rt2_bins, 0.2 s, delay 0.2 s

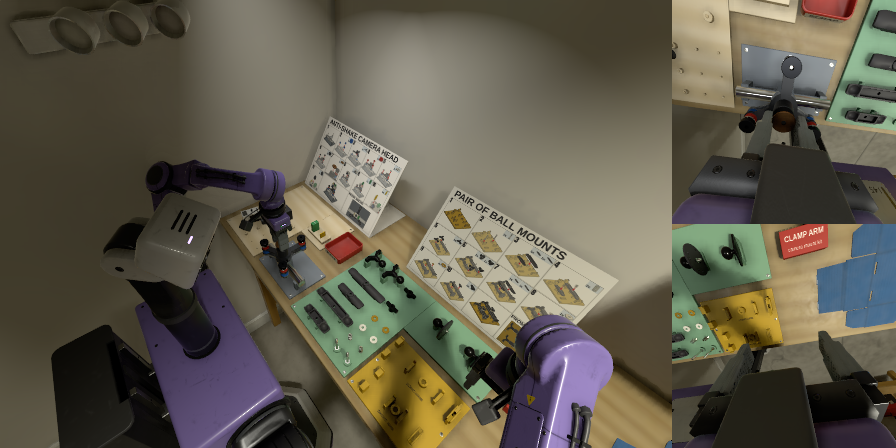R 401 -409 228, 0 0 -100, 0 -100 0, 94. L 335 224 138, 0 0 -100, -3 -100 0, 33. Base. Camera 102 -371 811, 42 57 -70, 79 -61 -2

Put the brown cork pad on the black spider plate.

0 128 128 128 128 128 128 0 128 128 124 128 128 128 176 128 128 128
